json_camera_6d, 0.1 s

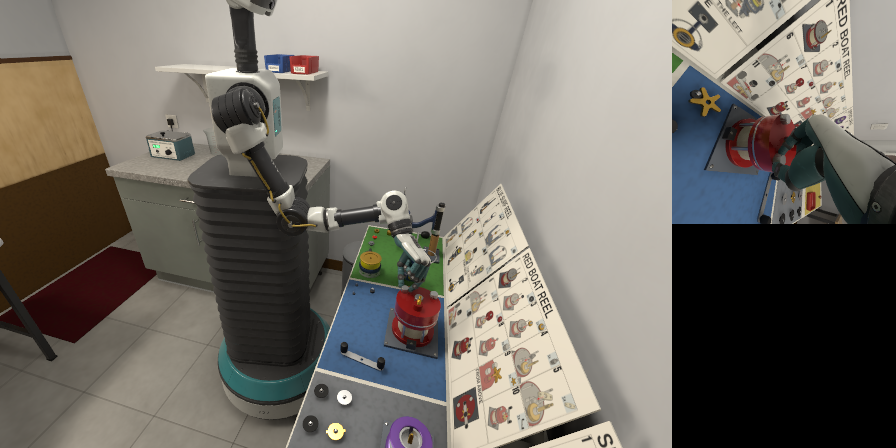R 192 167 860, -31 94 9, 81 32 -50, 4, tips 16 33 124, 16 59 124, 7 45 63, -10 42 56, -22 42 51. Base. Camera 712, 2 -86 -51
{"arm": {"position": [0.192, 0.167, 0.860], "rotation": [0.500, 0.084, 0.862, 0.807, 0.316, -0.499], "gripper": 0.004, "thumb": [0.016, 0.033, 0.124], "index": [0.016, 0.059, 0.124], "middle": [0.007, 0.045, 0.063], "ring": [-0.010, 0.042, 0.056], "little": [-0.022, 0.042, 0.051]}, "base": [0.000, 0.000, 0.000]}

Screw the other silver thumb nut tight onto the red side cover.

{"arm": {"position": [0.190, 0.169, 0.858], "rotation": [0.497, 0.088, 0.864, 0.808, 0.318, -0.497], "gripper": 0.004, "thumb": [0.016, 0.031, 0.124], "index": [0.017, 0.061, 0.124], "middle": [0.006, 0.044, 0.063], "ring": [-0.010, 0.041, 0.057], "little": [-0.021, 0.041, 0.051]}, "base": [0.000, 0.000, 0.000]}
